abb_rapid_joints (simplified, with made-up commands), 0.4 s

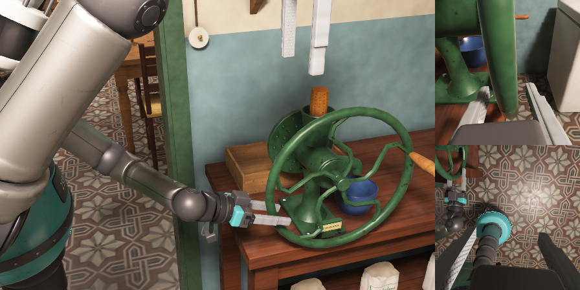R joints 143 6 -136 40 -31 111 -157, 441 -108 584, 0 0 -100, 0 -100 0, 80. L joints 26 34 -61 105 -28 -63 80, 517 117 141, 93 6 -36, 6 -100 1, 46. Torso joints 330. Camera 195 -621 743, 21 86 -46, 97 -25 -3
T_ROB_R: MoveAbsJ [142.8,5.8,-136.4,40.0,-30.6,111.1,-157.1], v10, fine, tool0;
T_ROB_R: g_MoveTo 80.0;
T_ROB_L: MoveAbsJ [26.3,33.8,-60.7,104.9,-27.7,-62.6,80.4], v10, fine, tool0;
T_ROB_L: g_MoveTo 46.0;
Set_torso [330.2];

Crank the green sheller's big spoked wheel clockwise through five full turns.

T_ROB_R: MoveAbsJ [142.8,5.7,-136.4,39.9,-30.6,111.2,-157.1], v10, fine, tool0;
T_ROB_L: MoveAbsJ [26.0,25.7,-61.7,80.7,-46.7,-48.2,99.2], v300, fine, tool0;
T_ROB_L: g_MoveTo 36.0;
